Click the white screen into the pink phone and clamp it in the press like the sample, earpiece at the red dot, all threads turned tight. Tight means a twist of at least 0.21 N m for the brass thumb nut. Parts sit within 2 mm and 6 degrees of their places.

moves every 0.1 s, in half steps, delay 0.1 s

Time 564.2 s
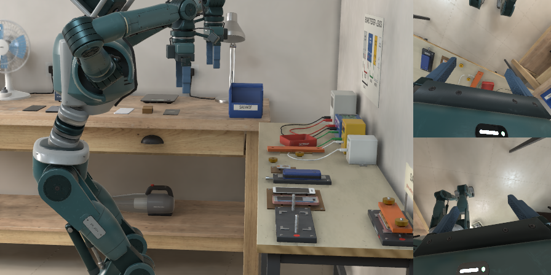C513 R483571722500600500517500402110e422532680 L503565818500600500483500599110e468525883

hold
B500499499
B502497497
B503494495
B505491492
B507487488
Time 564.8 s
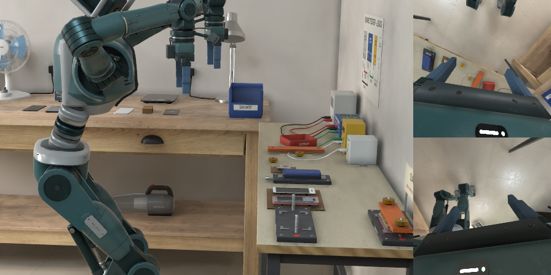C513 R483571720500600500517500401110e421532679 L504565816500600500484500599110e470525881

B508484486
B509482484
B510479481
B512477478
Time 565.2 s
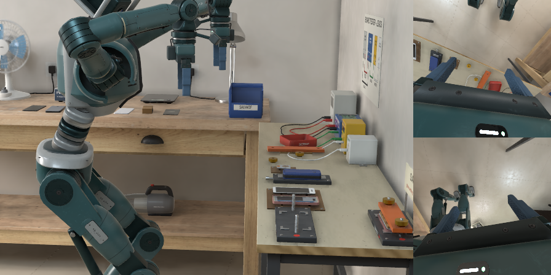C513 R484571709500600500512500401110e420532670 L509565804500600500488500599110e480525869

B513474476
B514472474
B515470473
B516468471
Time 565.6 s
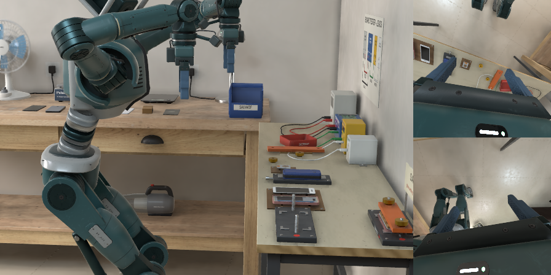C513 R484571692500600500504500400110e417532657 L517565785500600500496500600110e493525851

B517466469
B518464467
B518463467
B518462466
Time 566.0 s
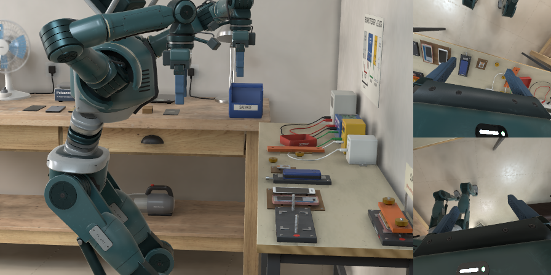C513 R483571673500600500496500400110e414532646 L523565763500600500504500600110e503525834

B519462465
B519461464
B519460464
B519460464
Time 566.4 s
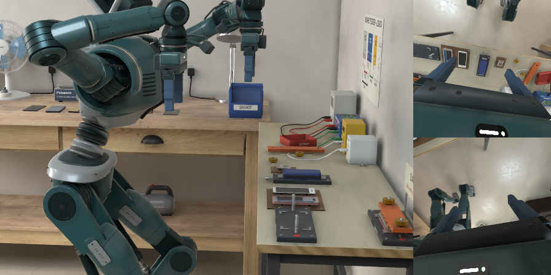C513 R478571647500600500484500401110e406532626 L529565731500600500516500599110e520525800

B519461465
B519461464
B519462465
B519462466
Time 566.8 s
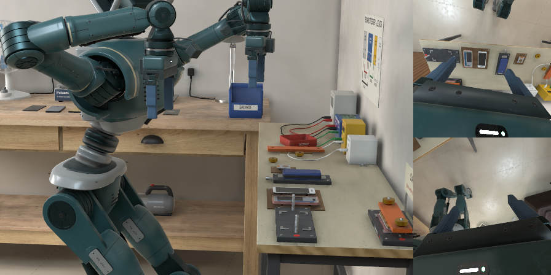C513 R473571626500600500474500403110e399532615 L531565705500600500526500597110e527525779

B518463467
B517465468
B516467470
B515469472
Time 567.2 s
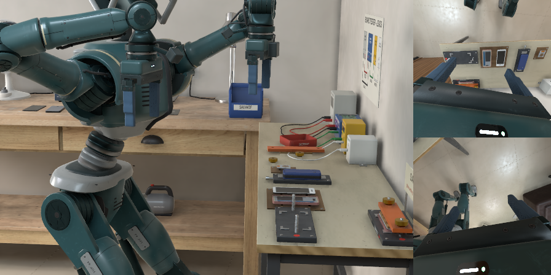C513 R463571603500600500464500407110e388532598 L530565674500600500537500593110e535525745

B515471473
B514473475
B512475478
B511478480
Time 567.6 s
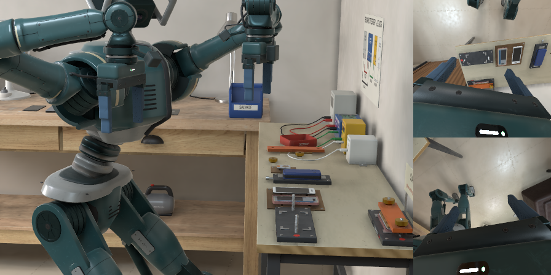C513 R455571587500600500456500410110e380532589 L528565653500600500544500590110e538525724

B510481482
B509483484
B507486487
B505489490
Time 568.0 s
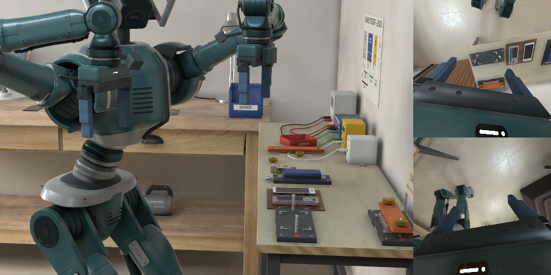C513 R450571578500600500452500412110e376532584 L525565640500600500548500588110e539525713

B504493493
B503496496
hold
hold
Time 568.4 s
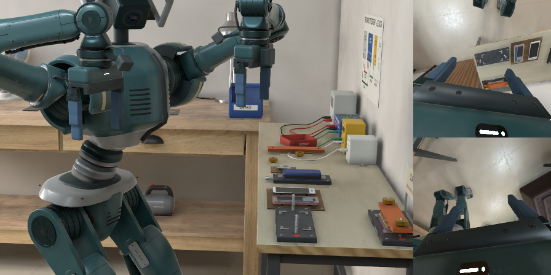C513 R447571574500600500450500413110e373532581 L524565634500600500550500586110e539525706

hold
hold
hold
L509512517500476500500
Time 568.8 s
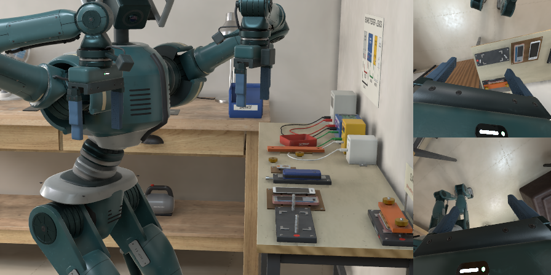C513 R447571574500600500450500413110e373532582 L524565634500600500550500586110e539525707

L516524538500448500494
L524532553500430500500
L527536559500420500493
L527538561500414502500e516498568
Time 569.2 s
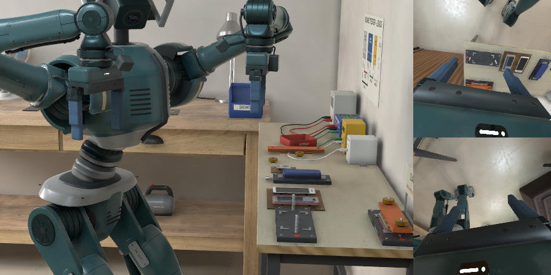C513 R447571574500600500450500413110e373532581 L529571645501600500503500600100e544526718

L528540563500412502496
L528540563500412500500
L528540563500412500497
L528538563500414500500
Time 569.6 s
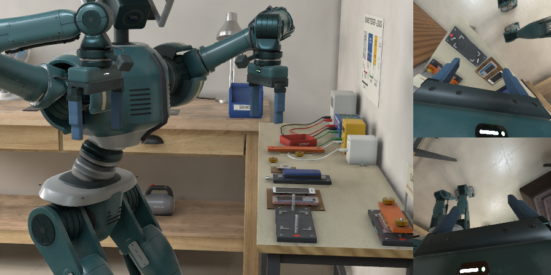C513 R447571574500600500450500413110e373532581 L535580658500600499441501580093e547527733

L528538563502414502496e500502565
L528540563502414502500e495500561
L528540563500412500497
L530540562500412500500
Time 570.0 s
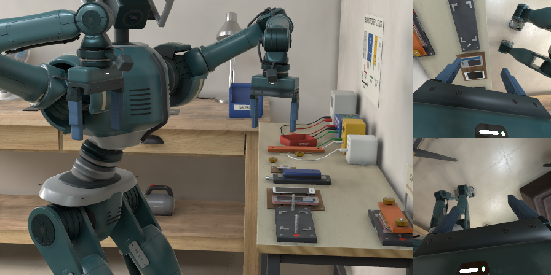C513 R447571574500600500450500413110e373532581 L541589672500600500404500527086e546528747

L528538563502414500496
L528538563502414500500
L528540563500414500497e488516558
L528540563500414500500e486518557
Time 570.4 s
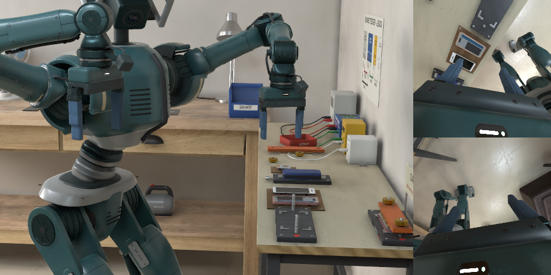C513 R447571574500600500450500413110e373532581 L547597684500600500405500470079e545531757

L528540563500414500496e486522553
L528540563502412500500e486532555
L527542561502414500497e488546554
L525550557500420502500e487550550
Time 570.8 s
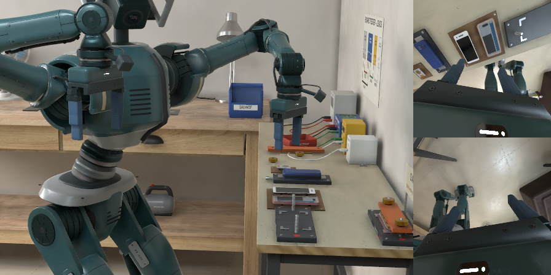C513 R447571574500600500450500413110e373532581 L553606698500600500444500417072e542536770

L524556553500428500500e488552542
L518558538502448500500
L509556523502468500500
L503544510
